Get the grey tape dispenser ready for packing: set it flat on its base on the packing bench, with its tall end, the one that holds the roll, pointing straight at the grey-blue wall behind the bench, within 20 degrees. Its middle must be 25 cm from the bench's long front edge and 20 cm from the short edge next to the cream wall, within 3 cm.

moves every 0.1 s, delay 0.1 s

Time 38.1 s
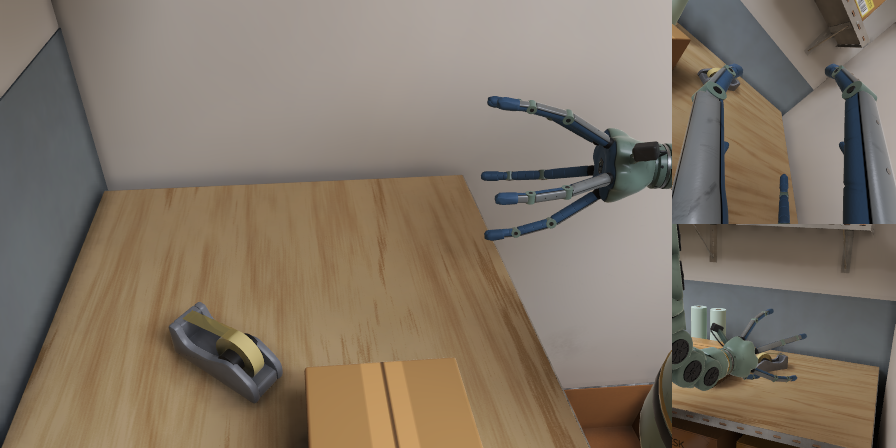C538 R559607420401507514514512598182t500400692i595469692m559581692r441581692l405469692e661555413

hold
R496500498502498499500t500506500i494502500m497495500r503495500l506502500
R490500496505494498500t500512500i489504500m493491500r507491500l511504500
R483500493509491497500t500511500i489504500m493491500r507491500l511504500
R478500491512488497500t500509500i490503500m494491500r506491500l510503500
R476500488513486496500t500506500i490503500m494491500r506491500l510503500
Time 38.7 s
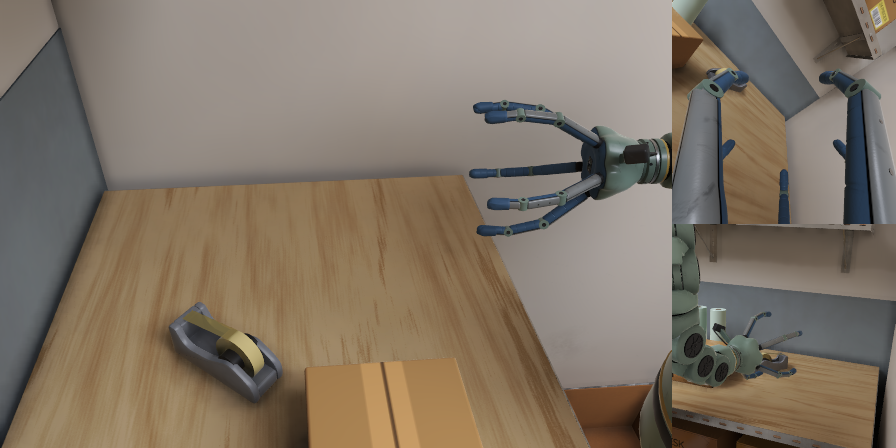C538 R554607418401509505505502600164t500412692i583473692m552571692r448571692l417473692e656554417

R475501488513486496500t500505500i490503500m494491500r506491500l510503500
R474501488513486496500t500505500i491503500m494492500r506492500l509503500
R474502488514486496500t500507500i496501500m498497500r502497500l504501500
R474502489514486496500t500508500i497501500m498497500r502497500l503501500
R475502489513486496500t500503500i491503500m494492500r506492500l509503500
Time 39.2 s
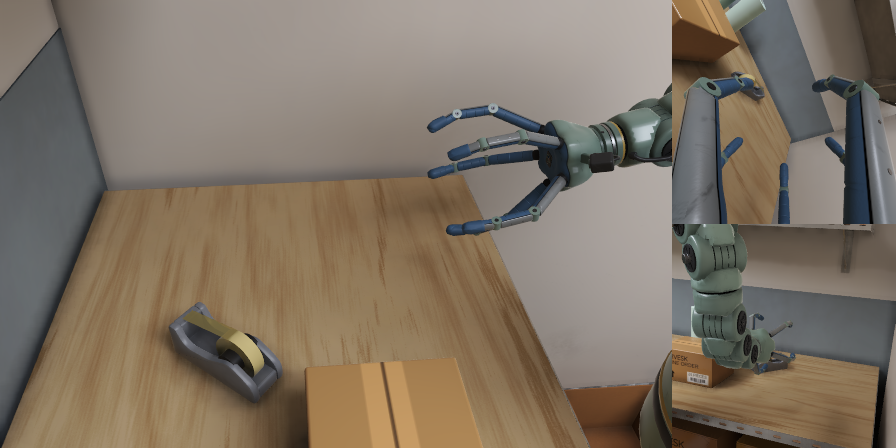C538 R542608411403517484481481596140t500421692i571477692m544560692r456560692l429477692e637546425

R474501488513487495500t500518501i467511499m480472499r520472499l533511499
R474501488514487496500t500501500i501500500m501501500r499501500l499500500
R474502488514486496500t500499499
R474504488513486495500
R473504487513486495500
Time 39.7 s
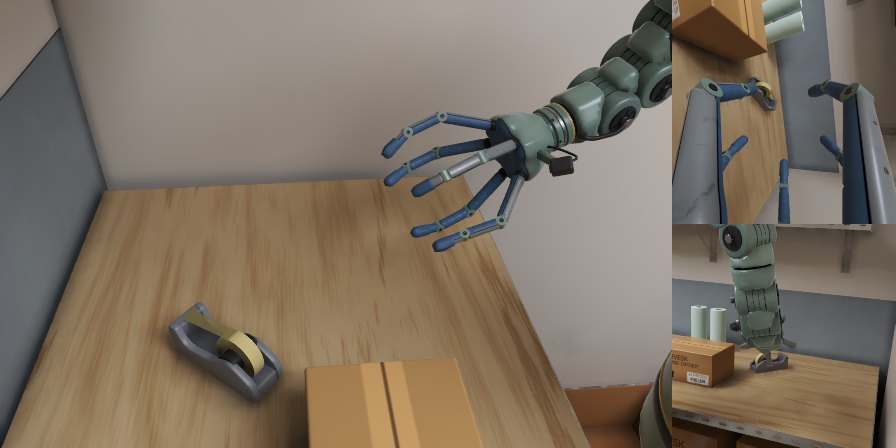C538 R529610404411531466455461581123t500429692i563480692m539554692r461554692l437480692e616537429

R474503487514486496500
R474503488514487496500
R474504488513487496500
R474505487513486496500
R474506488514486496500
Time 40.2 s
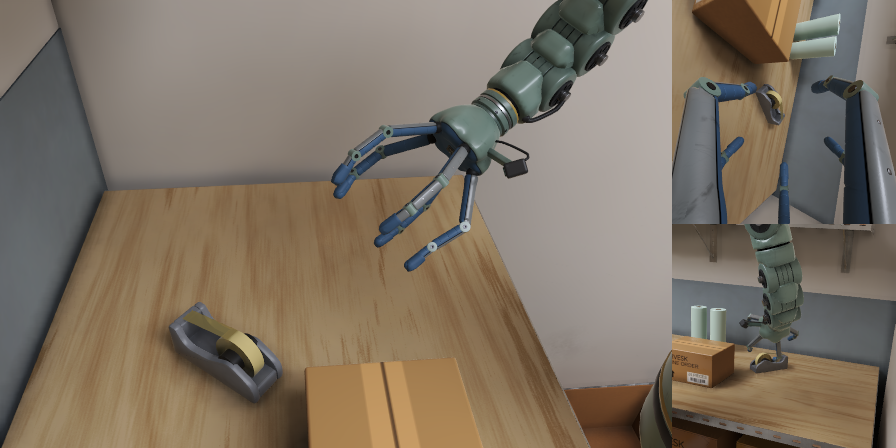C538 R514614396427549453432449552133t500427691i569477692m543559692r457559692l431477692e592527427

R474506487514487496500
R474505486514487496500
R474505487514486496500
R474507487514486496500
R475508487514487496500
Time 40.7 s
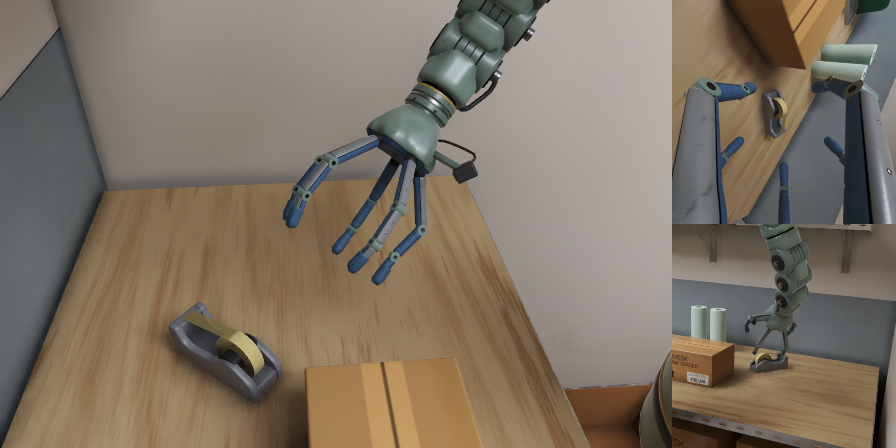C538 R503617390442564450419445523133t500427691i569477692m543559692r457559692l431477692e568519418

R475508486514487496500
R475508487514487496500
R475510486513486496500
R476511486513486496500
R475511486514486497500
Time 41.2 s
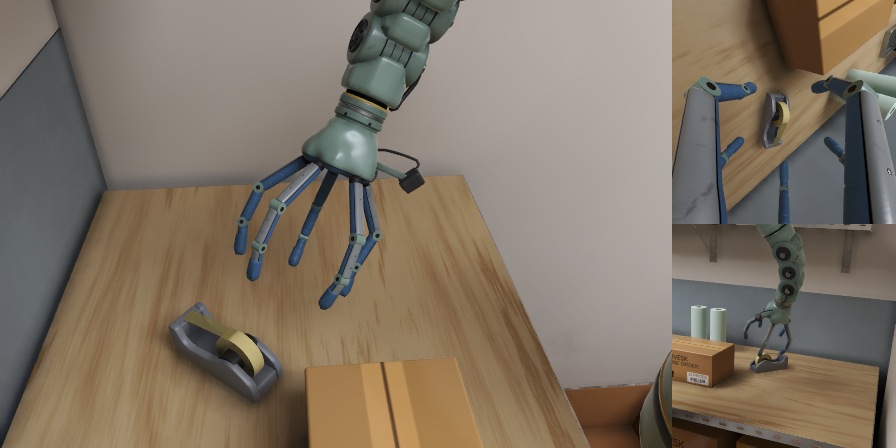C538 R489624383463582456414452485133t500427691i569477692m543559692r457559692l431477692e547517403

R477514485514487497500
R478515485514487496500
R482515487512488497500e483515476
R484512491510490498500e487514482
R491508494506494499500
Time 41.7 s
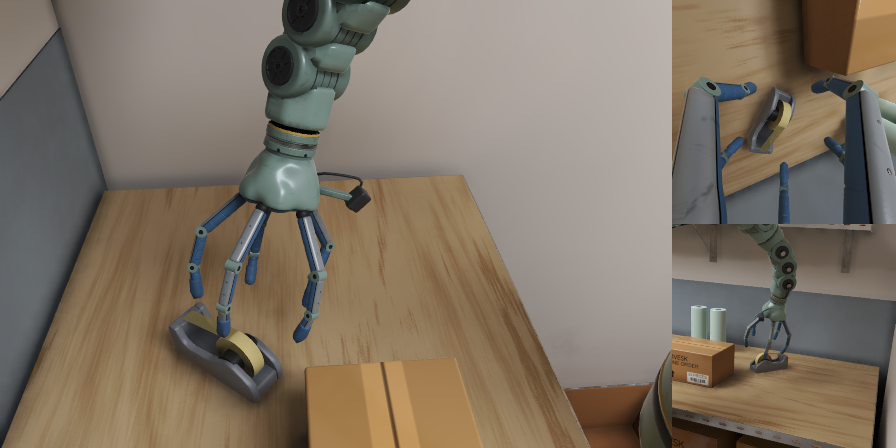C538 R480631377477592468417464456133t500427691i569477692m543559692r457559692l431477692e532522388

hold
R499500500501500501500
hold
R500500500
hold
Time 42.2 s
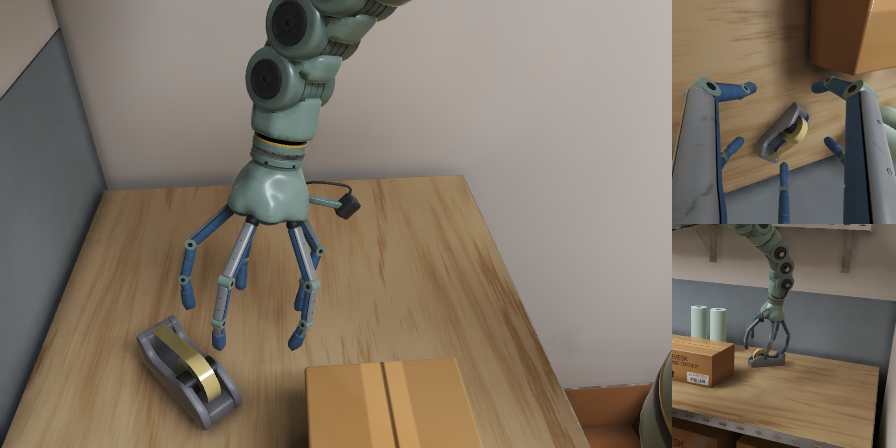C538 R478633376480594472420468450133t500427691i569477692m543559692r457559692l431477692e530524385

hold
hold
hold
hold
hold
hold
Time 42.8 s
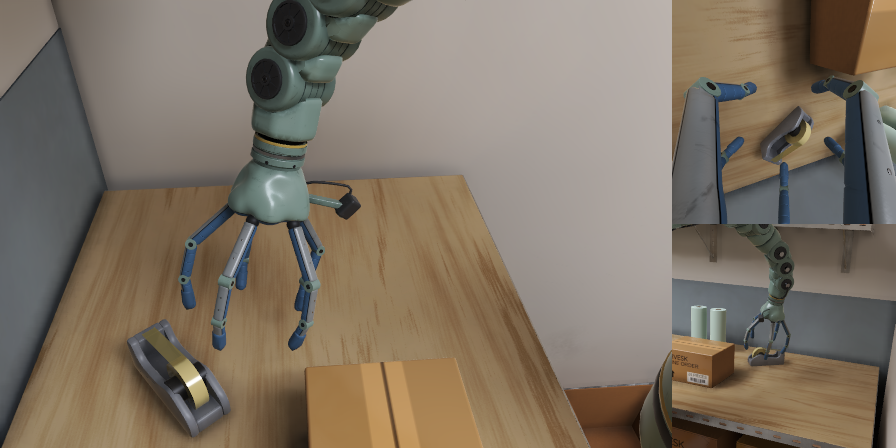C538 R478633376480594472420468450133t500427691i569477692m543559692r457559692l431477692e530524385

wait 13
R492506491500502500500
R485513483500505500500
R483525482500505500500
R487533488
R493534492500502500500
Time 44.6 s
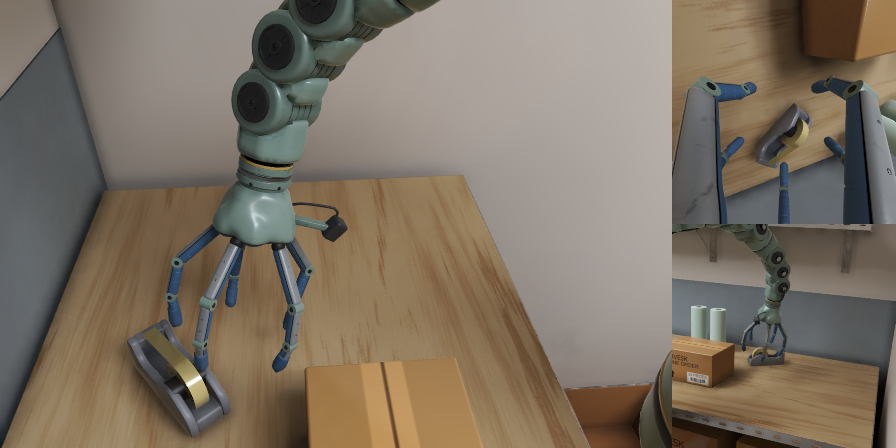C538 R473639370479594473417468454133t500427691i569477692m543559692r457559692l431477692e527529382

R495529495
R499524496
R502523497r506492503
R502518496r511485505
Rr516478507
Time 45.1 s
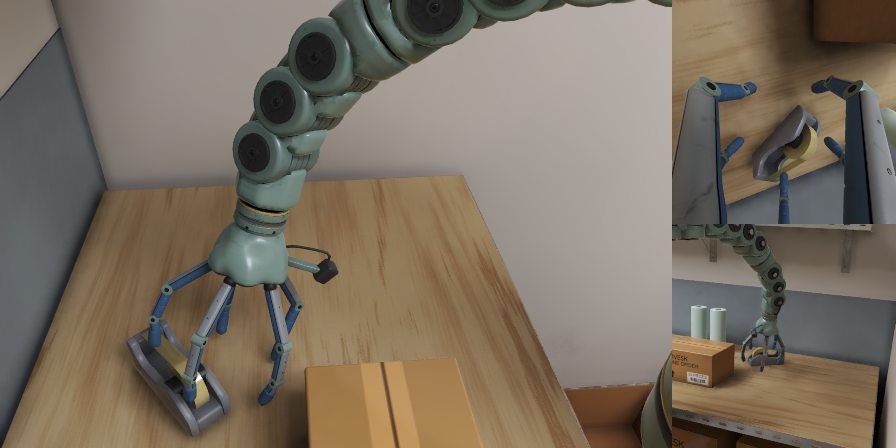C538 R469649369473593475418464455146t500427691i569477692m543559692r446575686l431477692e526539381

R502511494r520473507
Rr523469508
Rr526465508
R501504494r528461507
R503494495r531458507
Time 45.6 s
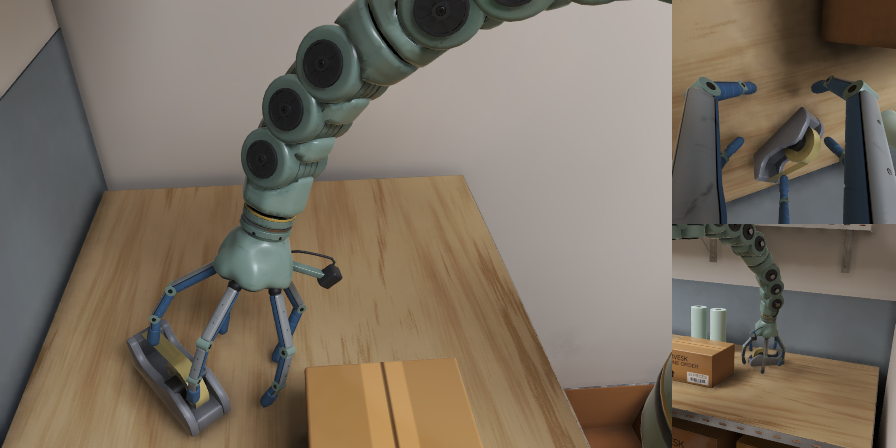C538 R470650370471593477419463454149t500427691i569477692m543559692r444577686l431477692e527539381

R505481496r532456505
R508469497r530459502
R501465494498501494500r522470499
R486465490499505497500r495507500
R481474484499508498500r483524500
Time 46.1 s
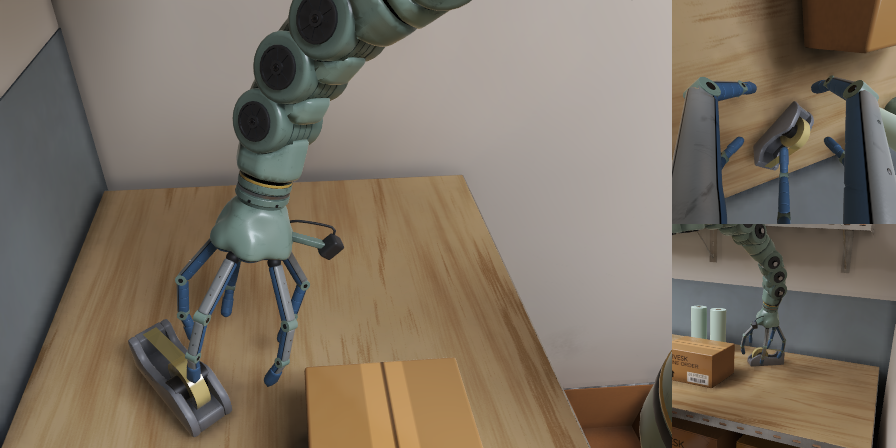C538 R471639369476594475417467456111t500427691i569477692m543559692r477532692l431477692e527529380

R480483483499508498500r481526500
R485491488499506499500
R493497494r495507499
R499499499500501500500
hold
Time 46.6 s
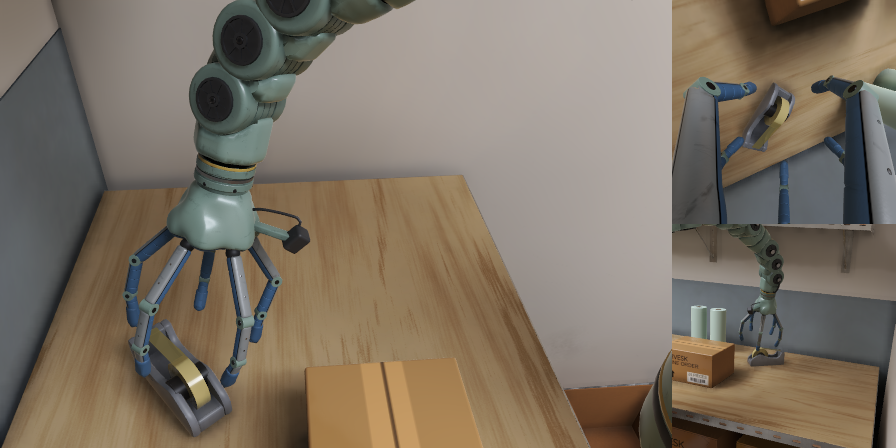C538 R463631363475594476412468466133t500427691i569477692m543559692r458558692l431477692e523524374

hold
R499512498500501500500
R498525496500502500500
R497535495
R496537496
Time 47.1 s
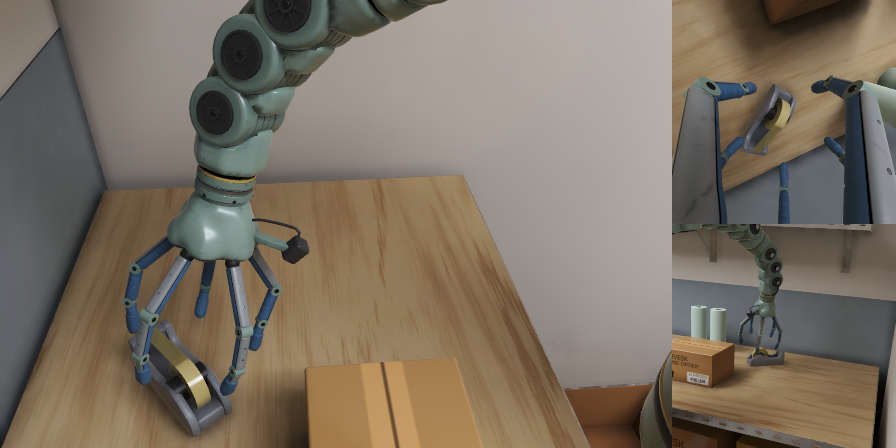C538 R462635362475594477411468467134t500427691i569477692m543559692r457559692l431477692e522528374

R496532496
R498528496
R498519498
R499513499
R499507499
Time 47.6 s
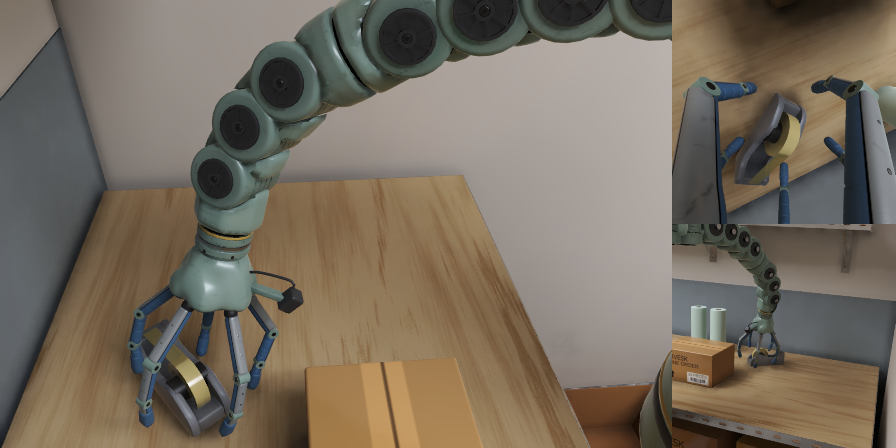C538 R461651361475594477411468468134t500427691i569477692m543559692r457559692l431477692e520543374

hold
hold
Rt500507501i496501500m497496500r503496500l504501500
Rt500512501i490503500m494492500r506491500l510503500
Rt500513501i489503500m493491500r507491500l511503500
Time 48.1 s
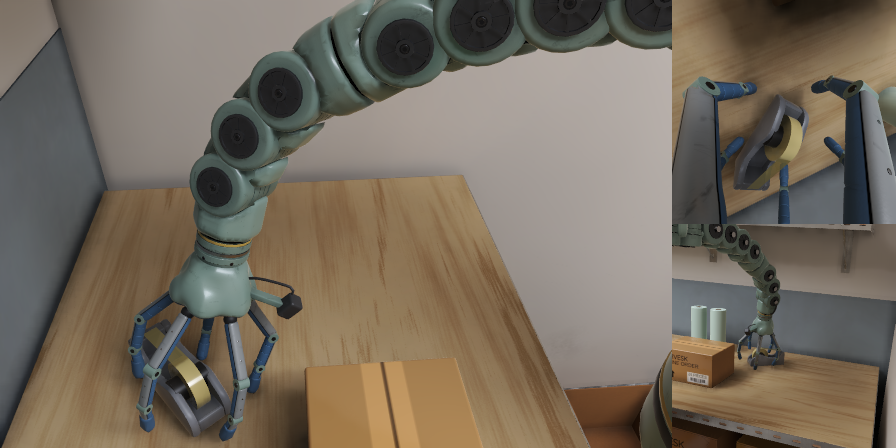C538 R461652361476594477411469467132t500428691i569478692m542558692r457559692l431478692e519544373

Rt500507500i489503500m493491500r507491500l511503500
Rt500503500i489504500m493491500r500501500l511504500
Rt500502500i489504500m493491500r499501500l511504500
Rt500505500i489504500m493490500l499500500
Rt500507500i489504500m493490500
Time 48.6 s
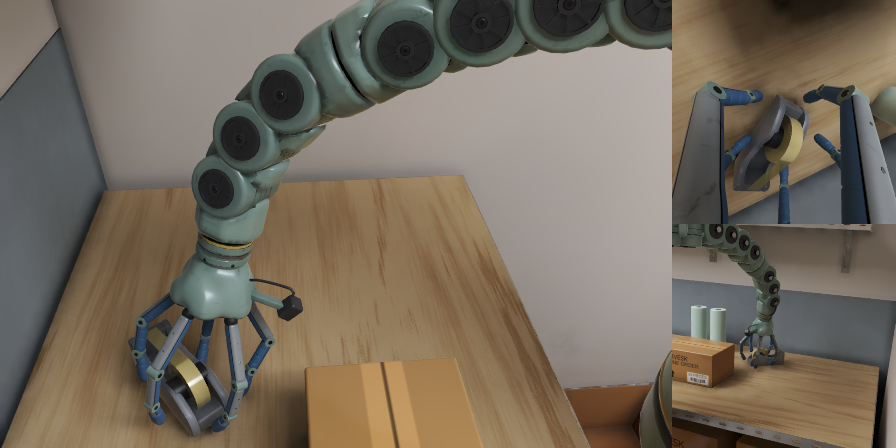C538 R461653361475594477411468468107t500441692i553483692m533545692r462552692l444482692e520545373

Rt500510500i488504500m493490500
Rt500512500i488504500m493490500
Rt500512500i495502500m497495500
Rt500512500i494502500m497495500
Rt500502500i498501500m499498500r501499500l501500500
